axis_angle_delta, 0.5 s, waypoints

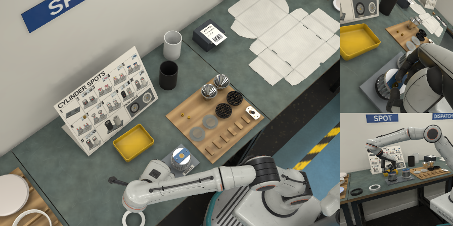R 504 354 86, 1 0 -100, 18 -98 0, 8, tips 24 46 155, 25 88 157, 9 61 104, -14 58 92, -30 55 84. Base. Camera 214 678 1566, 26 -36 -89, -76 -65 4

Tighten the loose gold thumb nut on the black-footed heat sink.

position: 0.1 -0.1 0.5; rotation: 0.00 0.02 1.00 28.9; gripper: 0.7; thumb: 0.0 -0.1 0.0; index: 0.0 0.0 0.0; middle: 0.0 0.0 0.0; ring: 0.0 0.0 0.2; little: 0.1 0.0 0.0
